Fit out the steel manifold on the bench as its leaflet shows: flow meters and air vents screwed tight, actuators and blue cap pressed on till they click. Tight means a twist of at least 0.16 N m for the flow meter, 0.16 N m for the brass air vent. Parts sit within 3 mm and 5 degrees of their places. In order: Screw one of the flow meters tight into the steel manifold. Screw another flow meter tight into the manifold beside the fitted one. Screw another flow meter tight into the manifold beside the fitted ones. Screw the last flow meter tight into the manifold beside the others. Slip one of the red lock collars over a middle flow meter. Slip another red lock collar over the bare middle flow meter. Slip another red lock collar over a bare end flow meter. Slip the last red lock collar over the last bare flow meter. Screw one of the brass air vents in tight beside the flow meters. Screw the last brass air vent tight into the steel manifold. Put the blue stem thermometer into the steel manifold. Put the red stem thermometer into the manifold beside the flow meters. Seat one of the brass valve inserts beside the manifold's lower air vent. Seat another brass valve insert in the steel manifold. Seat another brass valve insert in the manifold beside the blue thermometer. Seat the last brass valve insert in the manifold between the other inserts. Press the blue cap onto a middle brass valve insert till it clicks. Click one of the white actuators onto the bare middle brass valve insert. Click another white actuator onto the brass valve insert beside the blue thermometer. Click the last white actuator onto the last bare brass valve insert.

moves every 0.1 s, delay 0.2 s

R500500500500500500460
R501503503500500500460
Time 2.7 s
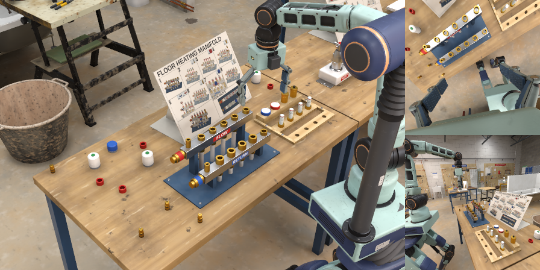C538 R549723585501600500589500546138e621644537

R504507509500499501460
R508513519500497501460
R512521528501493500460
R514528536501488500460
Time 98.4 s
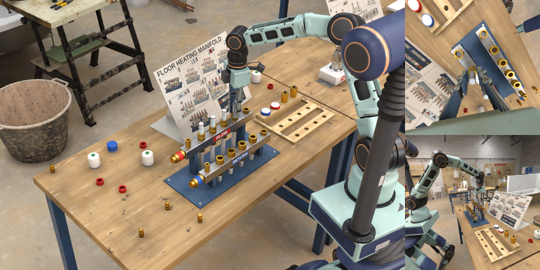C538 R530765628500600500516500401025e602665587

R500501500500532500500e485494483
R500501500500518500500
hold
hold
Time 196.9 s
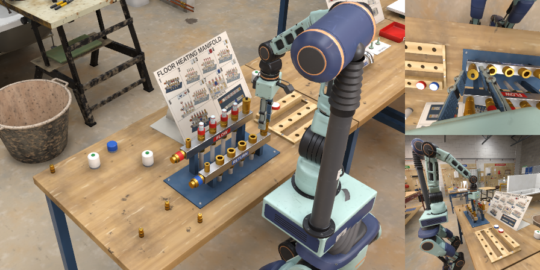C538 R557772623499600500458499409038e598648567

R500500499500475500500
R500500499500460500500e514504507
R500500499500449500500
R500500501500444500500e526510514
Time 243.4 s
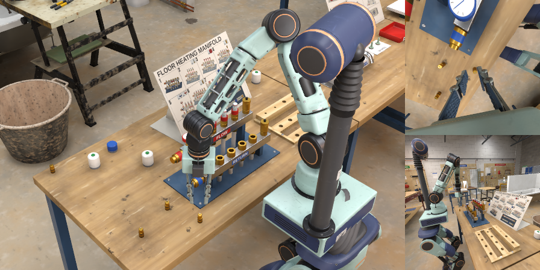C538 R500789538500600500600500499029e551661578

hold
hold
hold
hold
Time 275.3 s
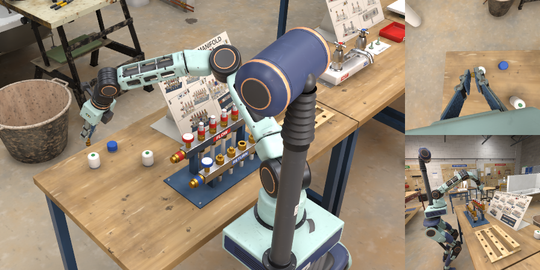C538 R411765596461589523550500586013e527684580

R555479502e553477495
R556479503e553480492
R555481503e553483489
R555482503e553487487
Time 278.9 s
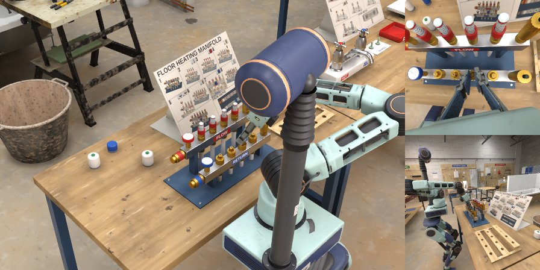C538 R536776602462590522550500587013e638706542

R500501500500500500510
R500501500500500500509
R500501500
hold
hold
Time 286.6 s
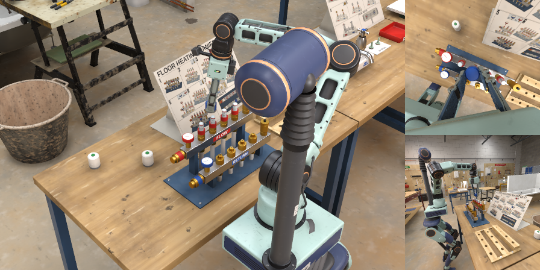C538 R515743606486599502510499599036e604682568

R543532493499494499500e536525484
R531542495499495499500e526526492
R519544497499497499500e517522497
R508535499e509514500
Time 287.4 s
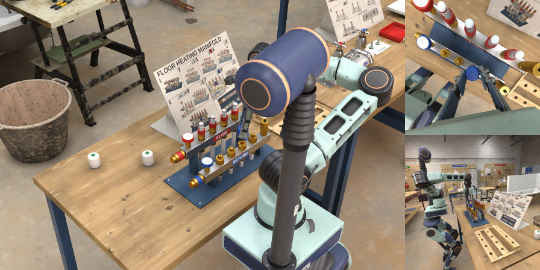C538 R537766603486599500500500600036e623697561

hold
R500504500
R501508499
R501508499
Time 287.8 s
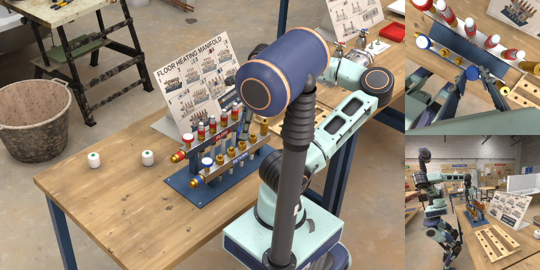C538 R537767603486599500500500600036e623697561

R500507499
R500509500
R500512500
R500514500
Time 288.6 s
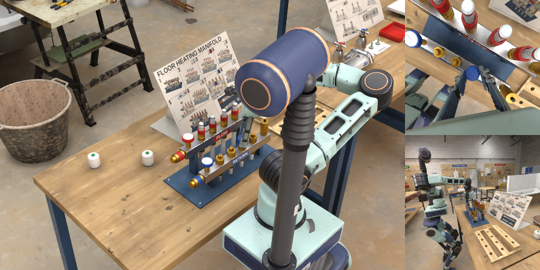C538 R537776602486599500500500600036e624700562

R500507500500500499500
hold
hold
R500502500
R500498500
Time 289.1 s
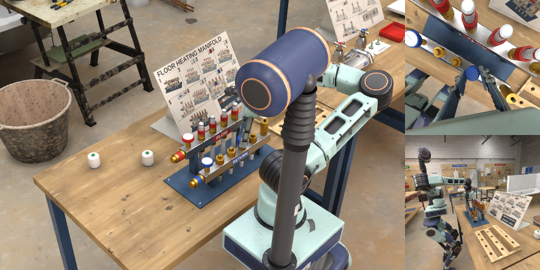C538 R537776602487599500500500600036e624700562

R500497500
hold
hold
R500498500500500500510
R500499500
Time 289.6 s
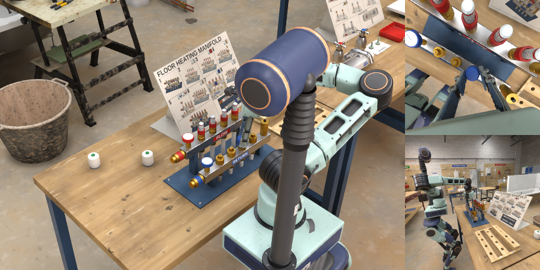C538 R537776602487599500500500600036e624700562

R500500500
hold
R500501500
hold
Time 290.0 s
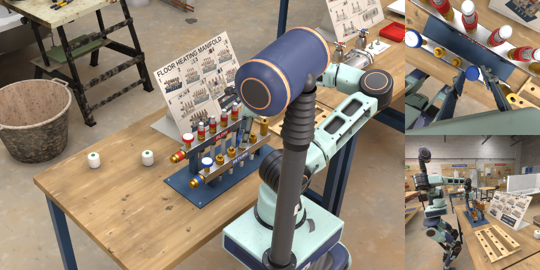C538 R537776602487599500500500600046e624700562

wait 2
R500493500499500499500
R500483500499501499509
R499469500e497490496
R497458500e495487496
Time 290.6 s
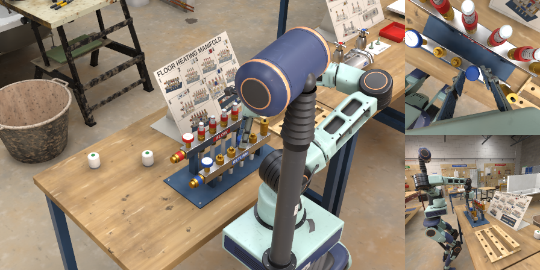C538 R537773602487599499500501600046e623698562

R491450501500500499500e487480500
R483449501
R471456501499499498500
R459466501499499498500
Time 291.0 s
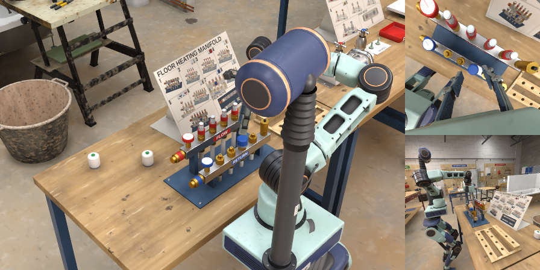C538 R534755603488599499501501600055e618690561

R450483501500500497500
R446496501e453486526
R445508502500500498500e453494527
R446517502500500498500e452498526
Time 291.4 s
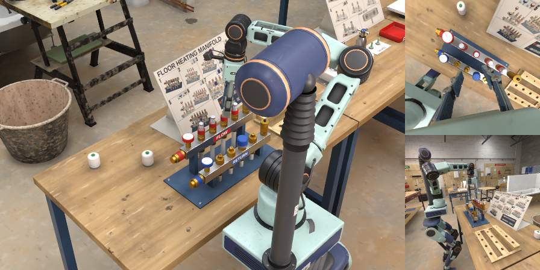C538 R516743603492600499501501600055e599681571

R448522502e454502523
R450526501501500499500e455506521
R452530502501500499500e454511521
R454532502500500499500e455514519
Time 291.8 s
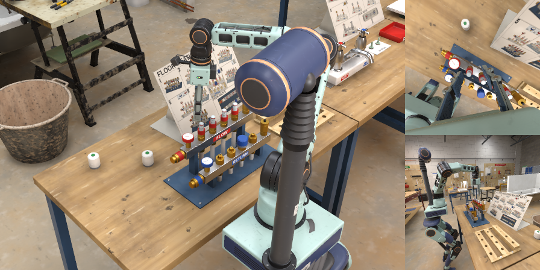C538 R492750604495600498501502600055e577681582

R455534502500500499500e455517517
R456537502501500499500e455520515
R459540501501500499500e457523512
R461541501501500499500e458525510
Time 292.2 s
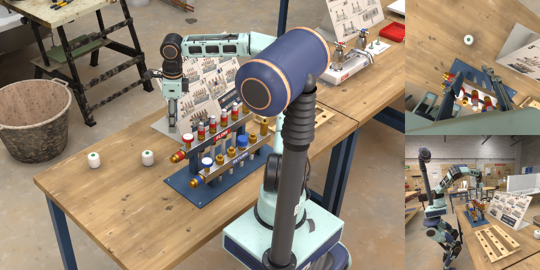C538 R472764604499600498501502600055e556688589

R465542501e463526508
R472540501501500500500e470524506
R483532501
R492521501
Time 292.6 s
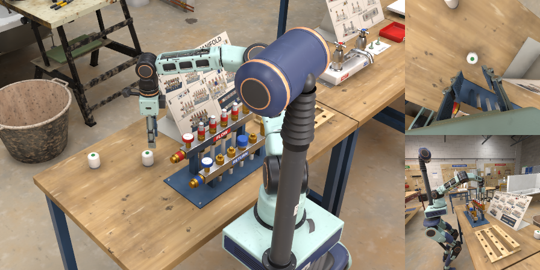C538 R456782604502600498501502600055e539700593

R498510501
hold
R501501500
hold
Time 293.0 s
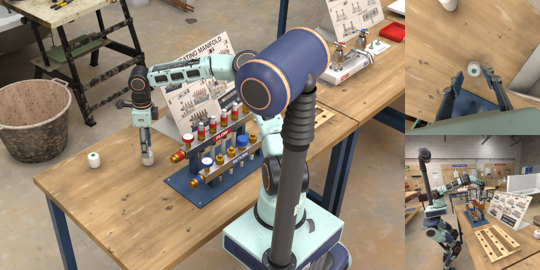C538 R453789605501600499501501600055e537702593

hold
hold
R500504501
R501510503500499500500
R501515502
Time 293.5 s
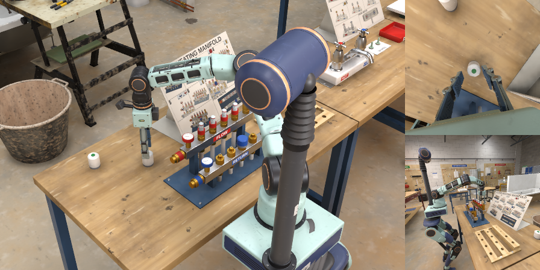C538 R453790605501600499501501600055e537702593

R500517501
R500515500
R500511501
R500505500
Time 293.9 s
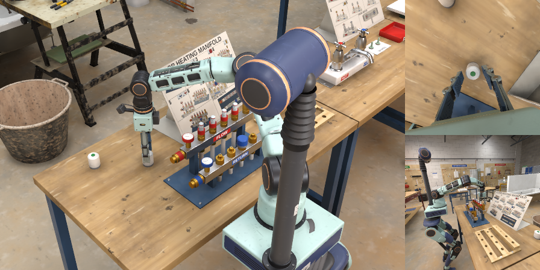C538 R453796606501600499500501600055e537705594

hold
hold
R500500500500500500460
R500500500500500500460
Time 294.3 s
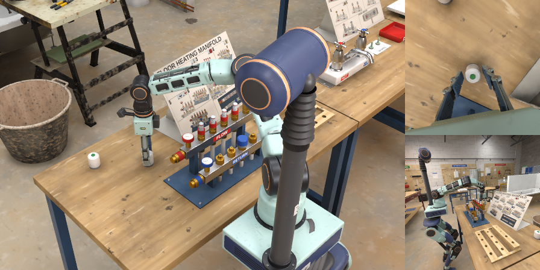C538 R453798606501600499500501600055e536706595

R500500500500500500460
R500500500500500500460
R500500500500500500490
R500500500500500500490
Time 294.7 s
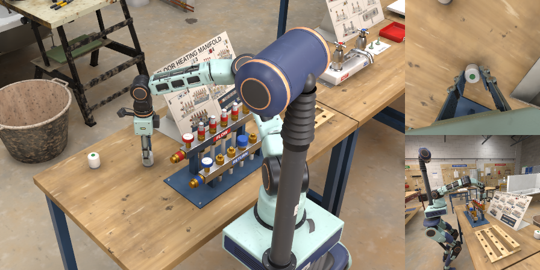C538 R453798606501600499500501600039e536706595

R500500500500500500490
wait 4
R501492500e502499500
R502481500e505494499
R507466499e510483496
R514455498500498500500e516475494
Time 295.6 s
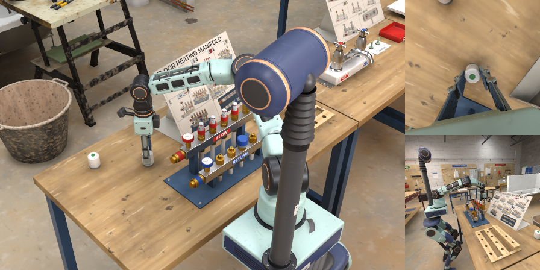C538 R453796606501600499500501600039e538705594

R521448496500497500500e524472492
R528448495500496499500e528472491
R533450494499496499500e532473489
R536452493499496499500e535474487
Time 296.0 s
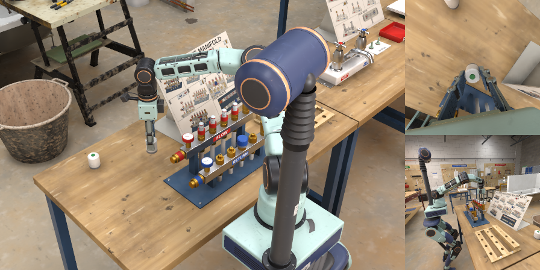C538 R460776604500600500497500600039e548693591

R539456493499495499500e537477486
R542457492499495499500e539478484
R545461492499496499500e540481482
R548464492499496499500e542485480
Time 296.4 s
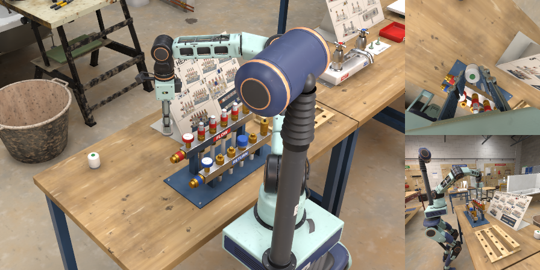C538 R477755602501600500490500599039e565682585

R550469491499496499500e544489479
R553474491499496499500e546493478
R556485490499495499500e549500479
R556499490499495499500e549508481
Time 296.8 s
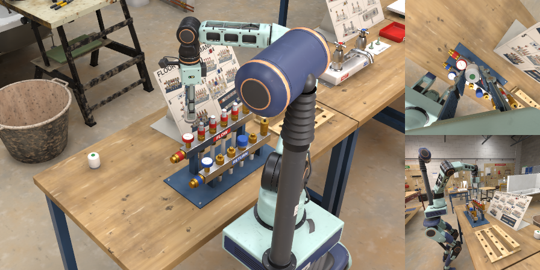C538 R498740598500600500484500599039e585676575

R550518492499496499500e546516485
R540535494499496499500
R526547496499497499500
R515549497499498500500
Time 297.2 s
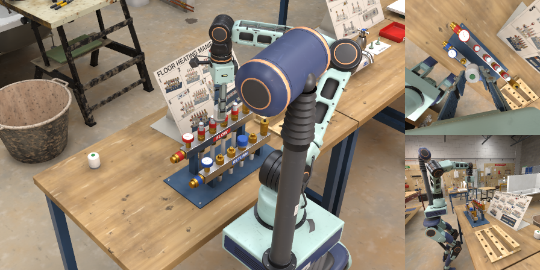C538 R520743594501600500477500597039e605682568

R506539498500498500500e509516505
R502525499e504511505
R501511500
hold
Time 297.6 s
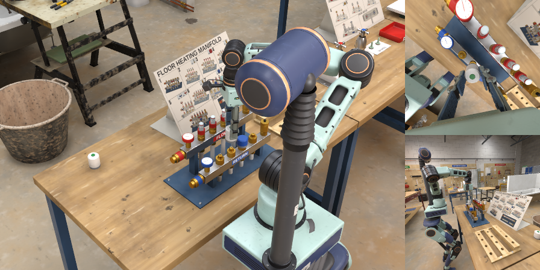C538 R526762593501600499474502596039e610689569

hold
hold
R500504500
R501508500501501500500
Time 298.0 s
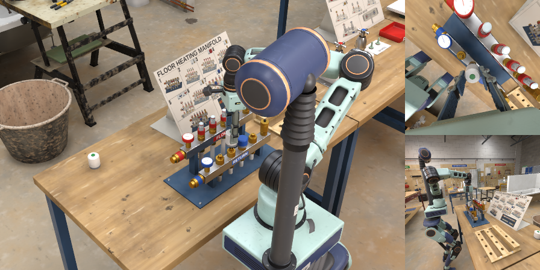C538 R526764593501600499474501597039e610689569

R501508500
R500507500
R500509500
R500512500
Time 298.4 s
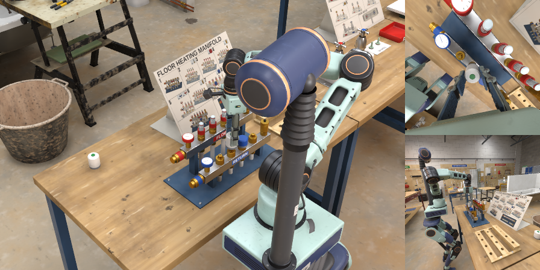C538 R526767593501600500475500597039e610690570

R500515500
R500515500
R500511500e502508504
R500509500e502506503
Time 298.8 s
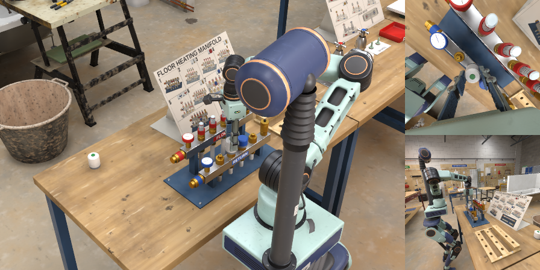C538 R526773593501600500475501597039e610691571

R500509500
hold
hold
R500503500
R500499500
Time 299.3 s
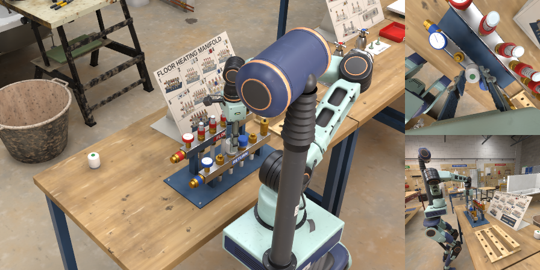C538 R526773593501600500475500597039e610692572

R500497500
hold
hold
R500499500500500500510
R500500500500500500509
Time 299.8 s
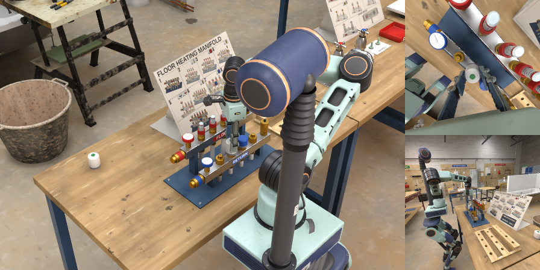C538 R526773593501600500475500597039e610692571

hold
hold
hold
hold
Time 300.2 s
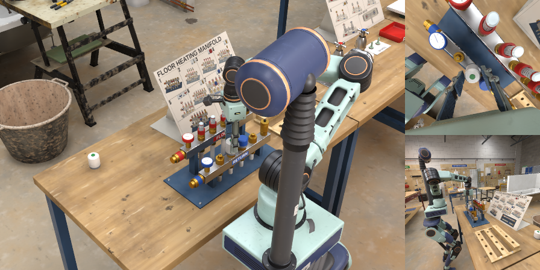C538 R526773593501600500475500597048e610692571

hold
R500492500
R499481500500500501507
R498467500e500492494
R493456500e494488496
R480455501
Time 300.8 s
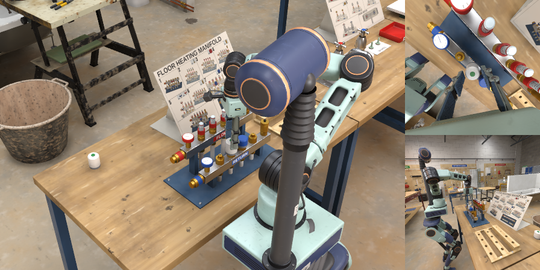C538 R526764593500600500475500597055e611689569

R465462502499500501500
R451475504
R444488505499500502500
R440498504e451497524
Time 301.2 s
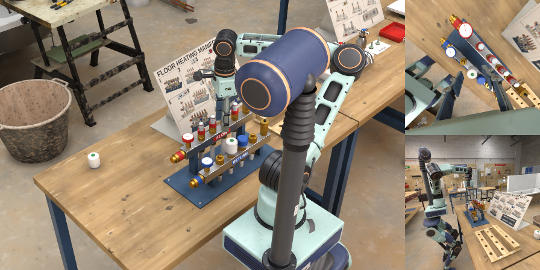C538 R512748594499600499475500597055e598682573

R440505504500500502500
R441511505500500503500
R441514505
R442517505500500503500e451513517
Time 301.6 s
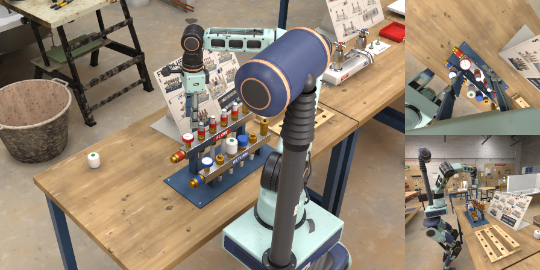C538 R487749595497600498475501597055e575681582

R442519504500500504500e453517515
R443521504e452518512
R444522504501500503500e452519509
R444524505501500503500e453521506
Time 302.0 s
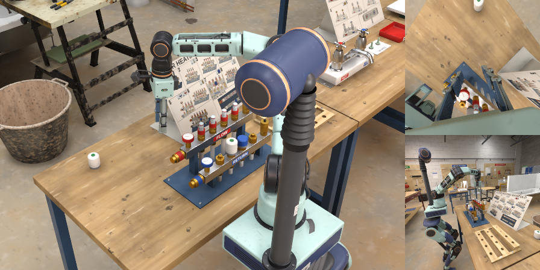C538 R462757597494600497475502597055e553688588

R445525505500500503500e453524503
R445527504500500503500
R445528504501500504500
R446529505
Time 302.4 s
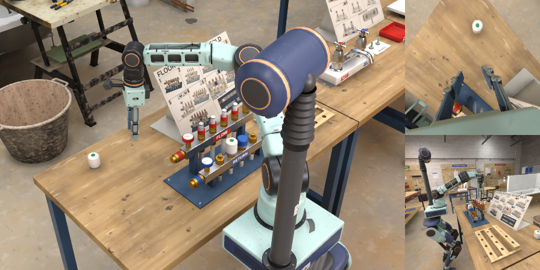C538 R438768599491600496474502597055e531698590

R447530505501501503500
R450532504
R456530504501500502500
R469525503501500502500
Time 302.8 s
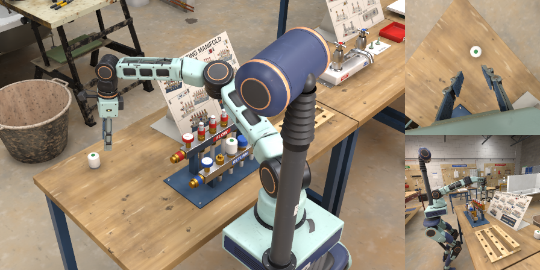C538 R415780600489599496475501597055e508710583

R482519503
R493509503
R498503501
hold
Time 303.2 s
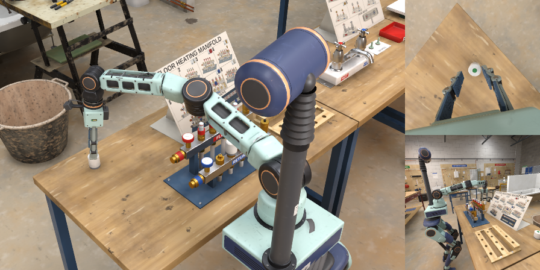C538 R406788601487599496475501597055e498717578

hold
R500505502e501506502
R500511504
R500517504
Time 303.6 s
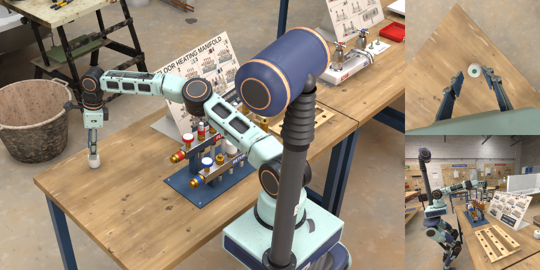C538 R406789601487599496475500597055e499718578

R500520502
R500517500
R500512500
hold
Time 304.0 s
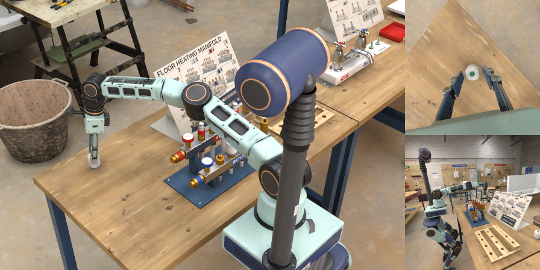C538 R406796603487599496475500597055e499722579

R500502500
R500500500500500500460
R500500500500500500460
R500500500500500500460
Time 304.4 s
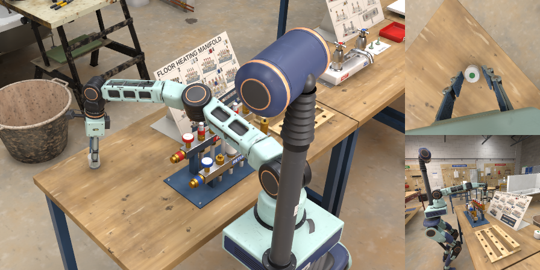C538 R406798603487599496475500597055e498723579

R500500500500500500460
R500500500500500500461
hold
hold
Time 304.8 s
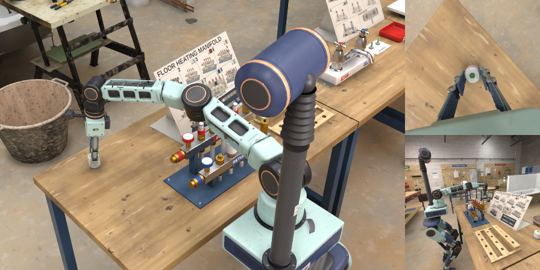C538 R406798603487599496475500597039e498723579

hold
R501492500
R503483500
R510470498
R518461497e524475512
R529455495e535471517
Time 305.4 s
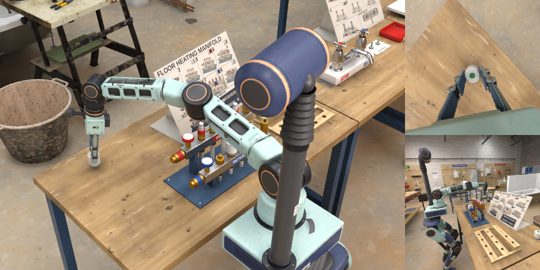C538 R407793602487599496475500597039e501718580

R537458493
R543461492
R546465492
R547468492
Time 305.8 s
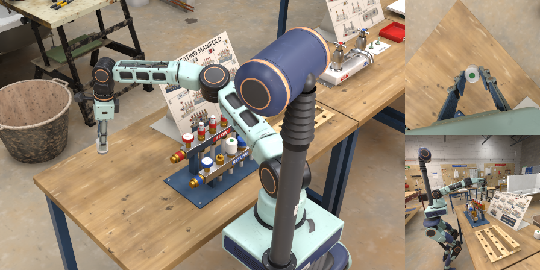C538 R420775600486599497475499597039e519704587

R549470491e548476505
R550473491e549479502
R551475491e550480499
R553477490
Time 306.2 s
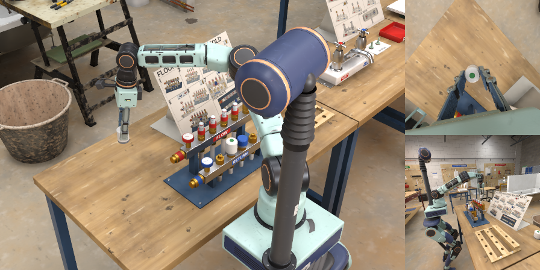C538 R441761596486599497475499597039e541692589

R553479491
R554481491e552487490
R554484490e552492489
R554487490e552494486
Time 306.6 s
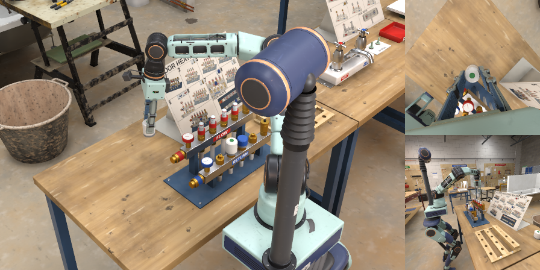C538 R464752592486599497475499597039e564684586

R555490491e552497484
R556495491e553502482
R557500491e553507481
R555508490e552512480
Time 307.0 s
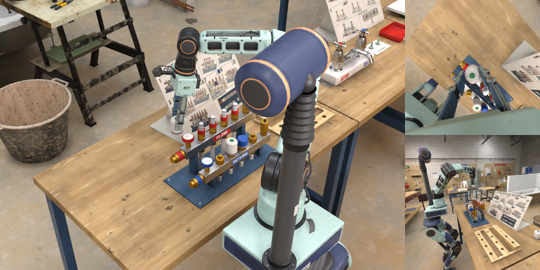C538 R488747588486599497475499597039e588682578

R551517491e548516481
R541528493e539519485
R529535496e528519491
R515531498e515514497
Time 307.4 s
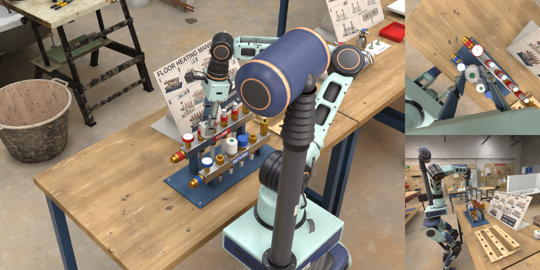C538 R511752584486599497475500597039e609689570

R506521499
R501510500
hold
hold
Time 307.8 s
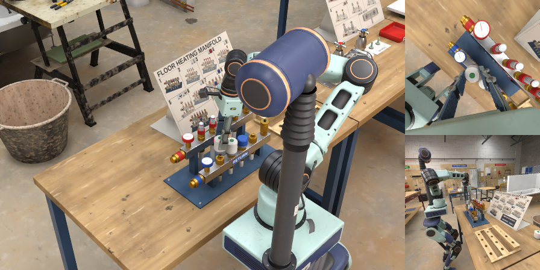C538 R517764583487599496475501597039e613693570

hold
R500503499
R500506499501500501500
R500507500
R500507501
